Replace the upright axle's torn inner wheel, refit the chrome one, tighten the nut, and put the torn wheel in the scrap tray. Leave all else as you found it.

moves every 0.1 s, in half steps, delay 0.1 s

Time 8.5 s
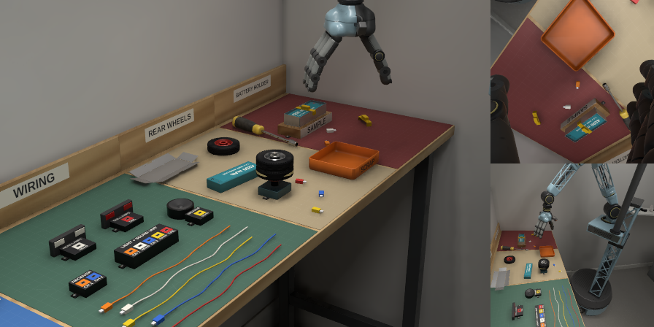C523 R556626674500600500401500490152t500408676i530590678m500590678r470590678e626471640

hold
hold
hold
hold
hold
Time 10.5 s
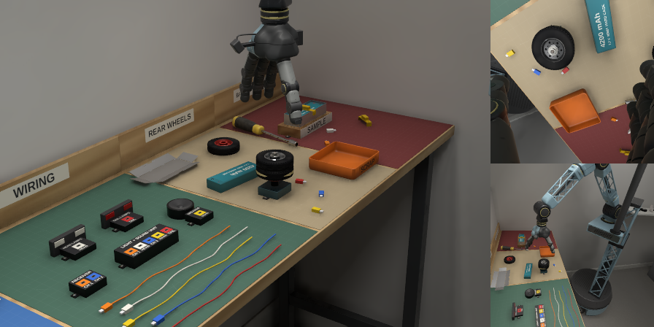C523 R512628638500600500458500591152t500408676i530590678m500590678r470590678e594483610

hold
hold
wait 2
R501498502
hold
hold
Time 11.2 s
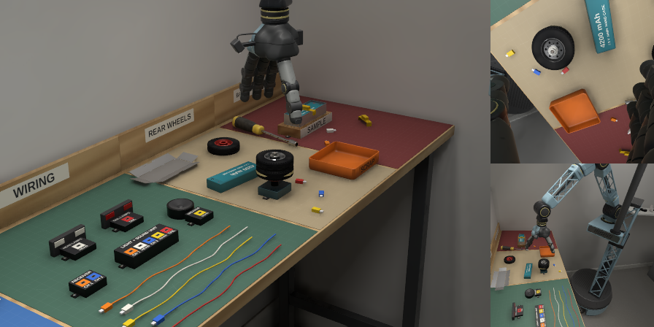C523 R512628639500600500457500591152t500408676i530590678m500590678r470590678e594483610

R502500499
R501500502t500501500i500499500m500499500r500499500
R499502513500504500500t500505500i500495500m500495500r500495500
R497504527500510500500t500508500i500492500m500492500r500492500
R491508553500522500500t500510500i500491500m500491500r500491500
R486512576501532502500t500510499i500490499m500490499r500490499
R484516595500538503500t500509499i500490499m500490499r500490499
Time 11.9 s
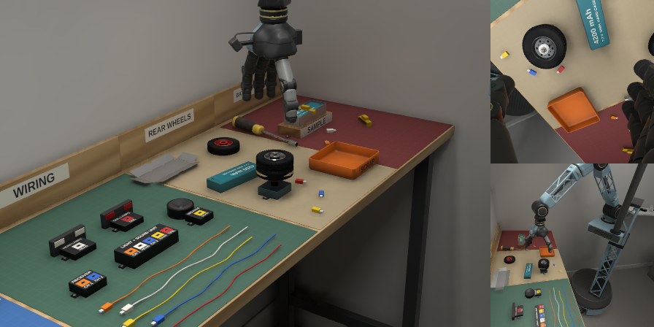C523 R511629647500600500468500595139t500417677i530580679m500580679r470580679e592486614

R484516602500540503500t500507500i500490500m500490500r500490500
R484516602500542503500t500506500i500490500m500490500r500490500
R482516603501542502500t500506500i500489500m500489500r500489500
R482516603501542502500t500507500i500489500m500489500r500489500
R482516603502540503500t500508499i500489500m500489500r500489500
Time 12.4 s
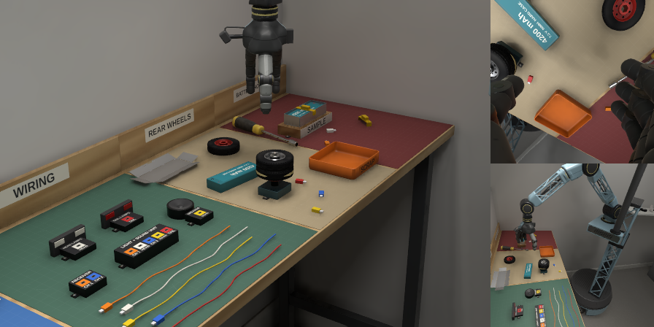C523 R506634674499600500506500600112t500428676i530563678m500563678r470563678e585498625

R484514602502540503500t500509499i500489500m500489500r500489500
R482514603502542503500t500509500i500489500m500489500r500489500
R482516603502542503500t500509500i500489500m500489500r500489500
R482518603502542503500t500510500i500489500m500489500r500489500
R484516602502540503500t500511500i500488500m500488500r500488500
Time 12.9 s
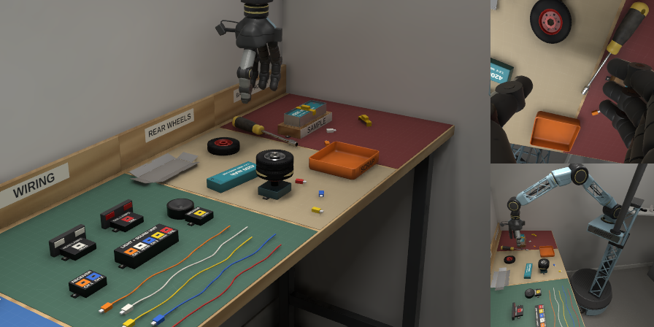C523 R501638702497600502544500590083t500440676i530547678m500547678r470547678e580514638

R483518600502540503500t500510500i500495500m500495500r500495500
R485526589501536502500t500510500i500495500m500495500r500495500
R488538570501528502500t500511500
R493552542502516503500t500507500i500499500m500499500r500499500
R497562517502506503500t500506499i500496499m500496499r500496499
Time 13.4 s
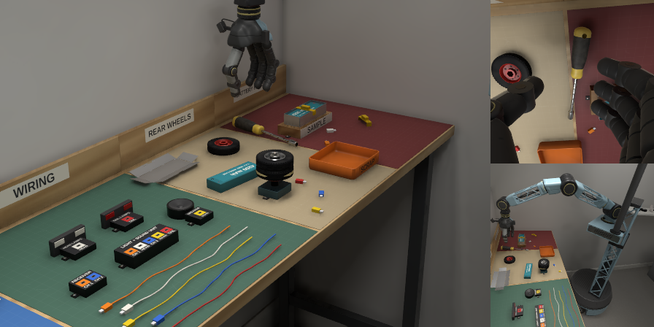C523 R497646725497600503570500571059t500455676i530537678m500537678r470537678e577534650

R501554502501502502500t500501500i500499500m500499500r500499500
R502538499t500503500
R502518499t500505499i500498500m500498500r500498500
Rt500514498i500493499m500493499r500493499
Rt500501500i500501500m500501500r500501500
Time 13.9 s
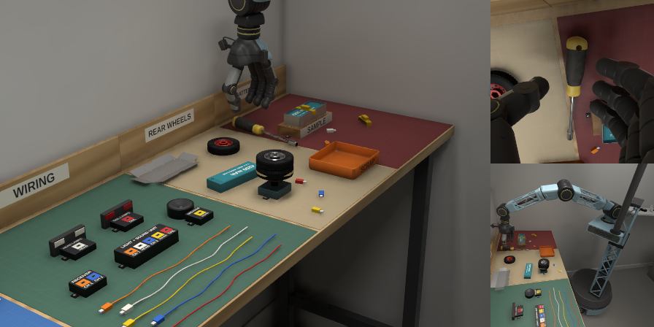C523 R497656726496600503571500570051t500461675i530535678m500535678r470535678e576539651

Rt500499501
R500500500t500499501i500501501m500501501r500501501
R500510503t500503500i500497500m500497500r500497500
R501524504t500501500i500499500m500499500r500499500
R503540508500502500500t500502500i500499500m500499500r500499500
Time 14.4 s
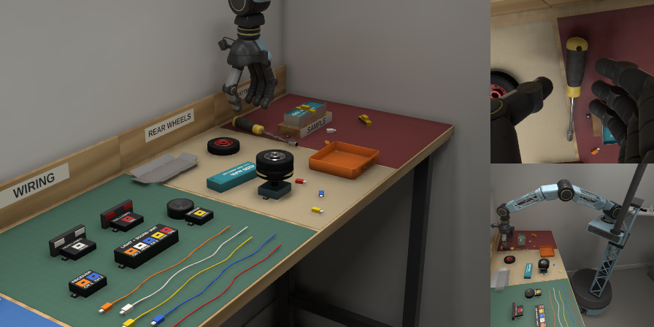C523 R497658726496600504571500570046t500464676i530534678m500534678r470534678e575541651

R501550509t500500501e491542504
R502552506e492540503
R500546500t500499500
R501530502
R500518500
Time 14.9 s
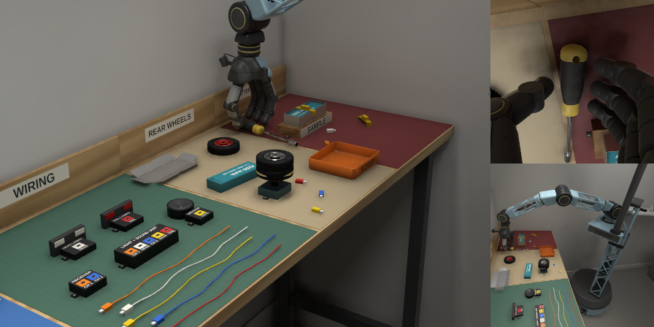C523 R497670728497600503572500570046t500464676i530533678m500533678r470533678e574551653

R500508500
hold
Rt500501500i500499500m500499500r500499500
Rt500505500i500495500m500495500r500496500
Rr500495500
Rt500505500i500495500m500495500
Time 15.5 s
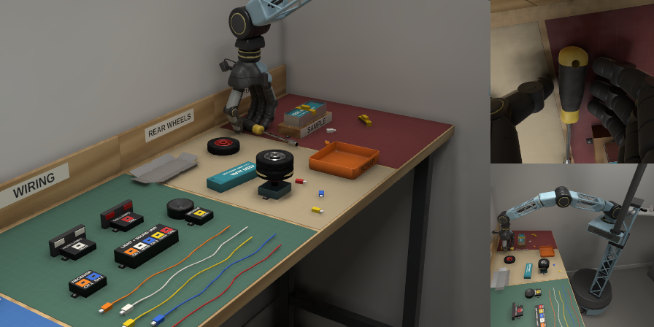C523 R497672728497600504572500570041t500466676i530531678m500531678r470532678e574551653

Rt500505500i500495500m500495500r500495500
Rt500505500i500495500m500495500r500495500
Rt500505500i500495500m500495500r500495500
Rt500499500i500495500m500495500r500495500
Rt500499500i500499500m500500499r500495500
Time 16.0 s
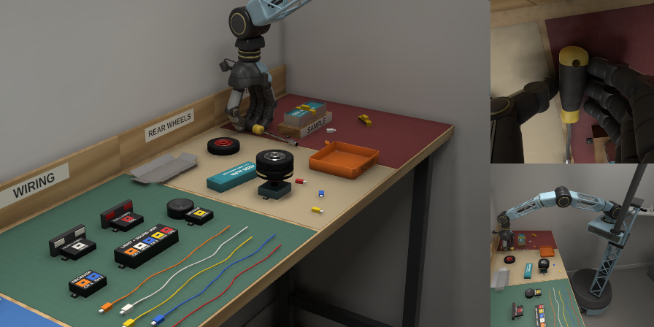C523 R497672728497600504572500570029t500472676i530524678m500525678r470527678e574551653

Ri500501500m500501500r500495500
Rr500495500
Rr500495500
Rr500495500
Rr500495500
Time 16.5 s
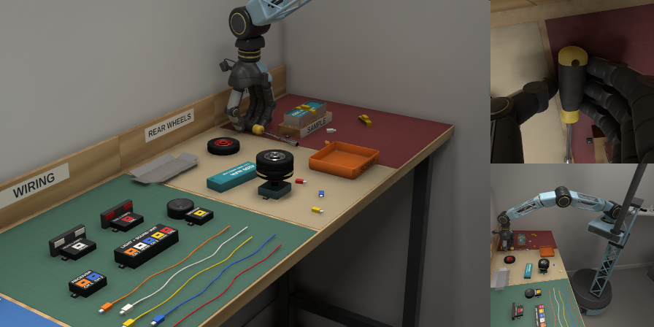C523 R497672728497600504572500570032t500470676i530524678m500525678r470521678e574551653

Rr500498500
Rt500510497i500495498m500495498r500495498
Rt500520493i500489497m500489497r500490496
Rt500528488i500485495m500485495r500485494
Rt500526489
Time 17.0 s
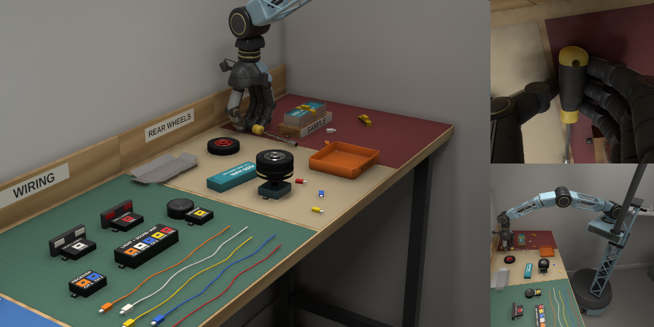C523 R497672728497600504572500570026t500474675i530522677m500523678r470519678e574551653

hold
Rm500486496
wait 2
R500484500
R500466497
R499440488503500505500
R498424477504500509500
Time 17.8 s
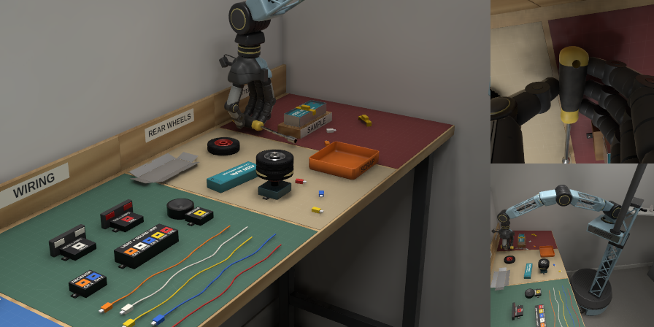C523 R497665727495600505572500570026t500474675i530522677m500523678r470519677e574544651

R496412463506498513500e507394451
R498412452509498516500e512386440
R497420441509498520500
R497430433512498524500
R498442425515500524500
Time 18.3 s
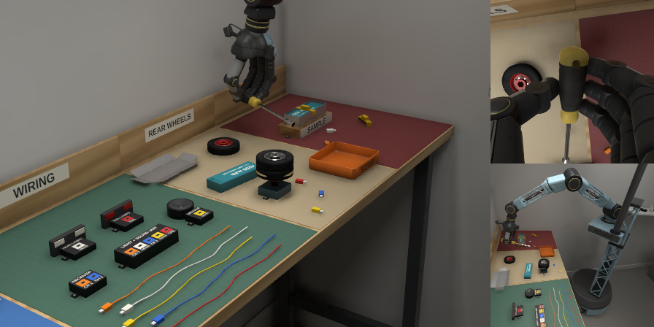C523 R495644714477596513570507571026t500474675i530522677m500523678r470519677e580513637

R498450414516500526500
R501450404518502529500
R505446401520502532500
R509440395522504531500
R512436396524504530500
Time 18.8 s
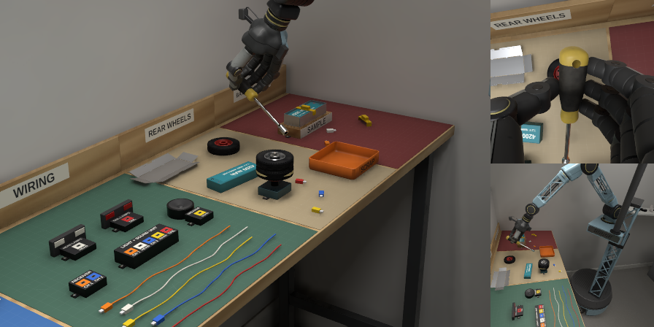C523 R495629689453582531569513572026t500474675i530522677m500523678r470519677e593488623

R513432398525504529500
R516428405525506529500
R519432403528506529500
R523440401530506528500
R525454401532506528500
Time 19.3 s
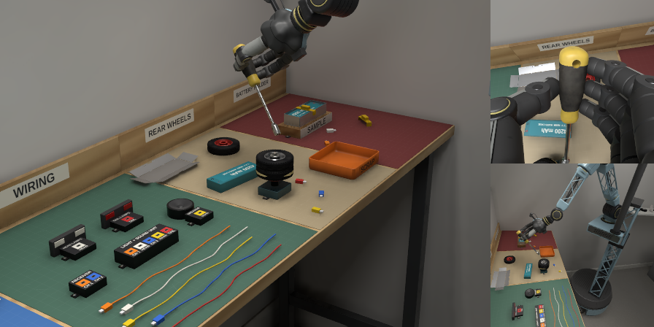C523 R500611662435557551568513572026t500474675i530522677m500523678r470519677e604474607

R527466407534506527500e476508424
R527480410536506526500e457526422
R528486412539506527500e446542421
R532488411539506527500e439556418
R535490411541506527500e433568413
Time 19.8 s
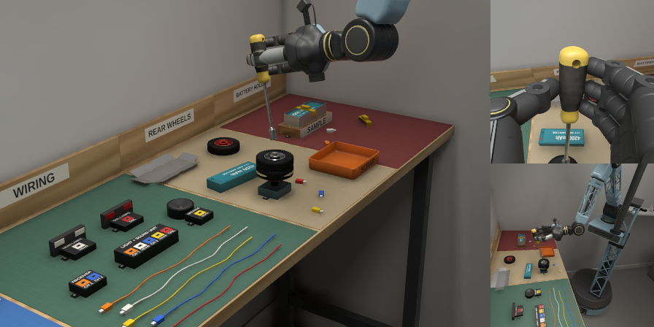C523 R508603637429520567569506572026t500474675i530522677m500523678r470519677e595480587

R532496421539506524500
R518510453525504514500
R505520487e465544493
R499516506e480524509
Re490512507
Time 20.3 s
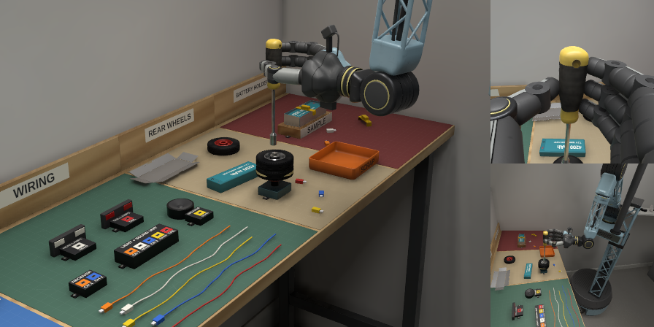C523 R513605627429500571571501571026t500474675i530522677m500523678r470519677e584492578

hold
R502500499501500502500
R500500500
hold
hold
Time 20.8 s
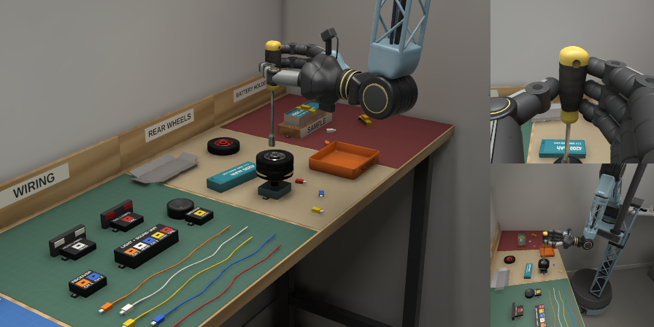C523 R512605626429499571571501571026t500474675i530522677m500523678r470519677e584492578

R501500502
R503506500502500499500
R504512499t500525490i500486495m500485495
R506514498502500496500
R504514499
R504508499
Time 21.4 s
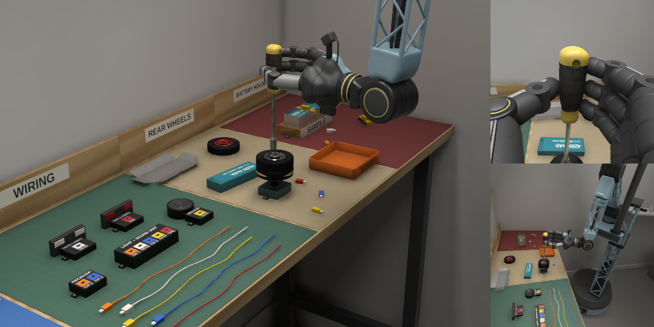C523 R513607626429499571571498571026t500474675i530522677m500523678r470519677e582494577

hold
hold
hold
R498502501
R498504501
R501506502
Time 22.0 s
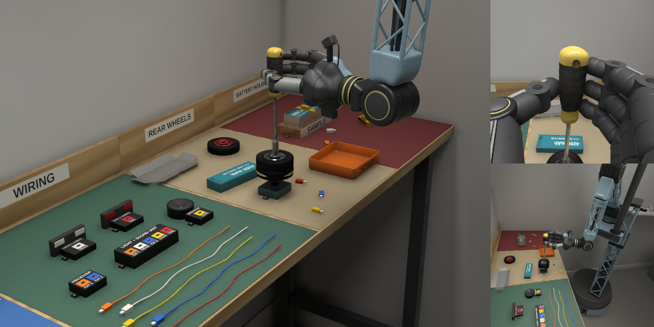C523 R513609626429499571571498571026t500474675i530522677m500523678r470519677e581495577

R501506502
R500506500
R500506500
hold
hold
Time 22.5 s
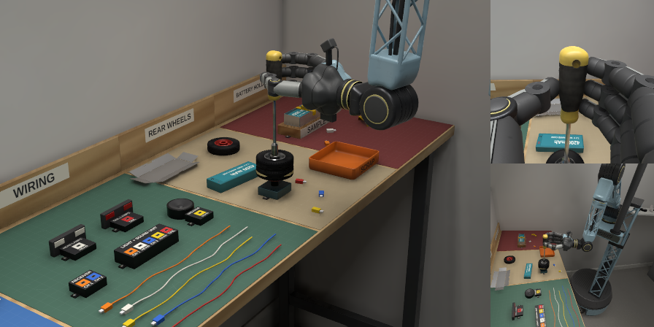C523 R513610626429499571571498571026t500474675i530522677m500523678r470519677e580497577

R503500500500492500500
R504500502500484500500
R503500505500472500500
R505500507500462500500
R505500507500458500500
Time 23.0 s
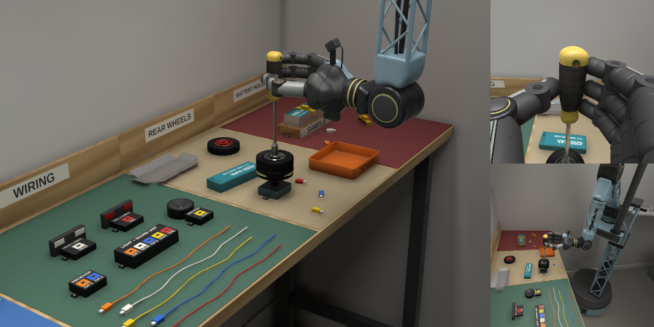C523 R513610627420499559559498580026t500473675i530521677m500522677r470518677e580496581

R505500507500456500500i500488497m500487496r500489497
R502500506500452500500t500528488i500490497m500489497e493506539
R502500506500452500500
R502500506498452501500
R503500508498452501500
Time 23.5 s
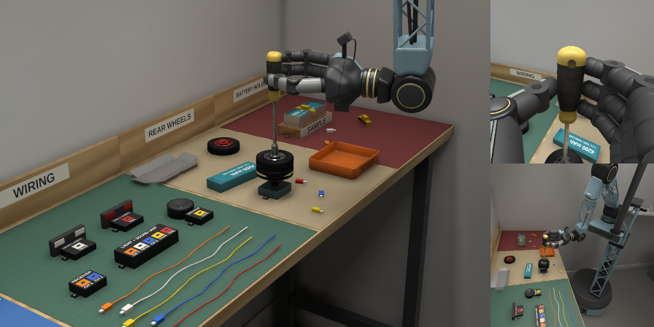C523 R514610628403499524524498597026t500472676i530519676m500521676r470517677e579497592

R500500507500452500500e490520544
R500500507500456500500
R499500506498466501500
R501500504498476501500
R500500503500486500500
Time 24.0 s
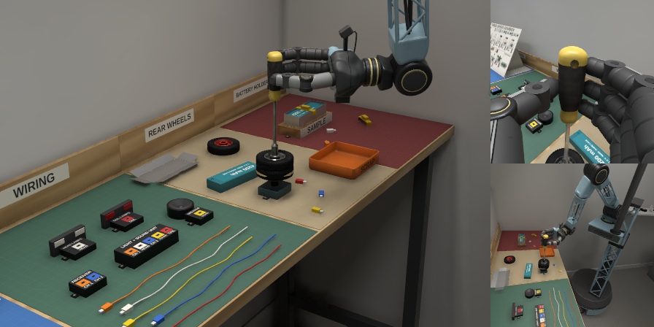C523 R514610629401499488488498599026t500473675i530521677m500522677r470518678e577501602

hold
hold
R500494500e500498493
R500484500
R502466499
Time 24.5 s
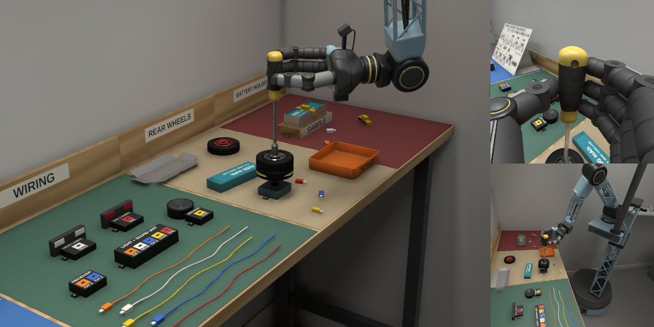C523 R514610629401500484484498599026t500473675i530521677m500522677r470518678e577500601

R501456504499502498500
R491468526505510487500e544444479
R480486548509518471500e552436466
R476506566511526463500e550440467
R476522576510530459500e541452468
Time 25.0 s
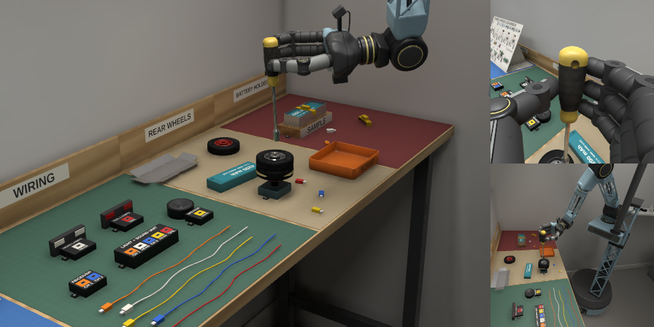C523 R511603636401513493492495600026t500473675i530521677m500522677r470518678e588486596

R479540581509532457500e528470468
R480550585508536455500e516484467
R482552586506536454500e503498459
R487544585503536456500e496502463
R489538581502536457500e495504479
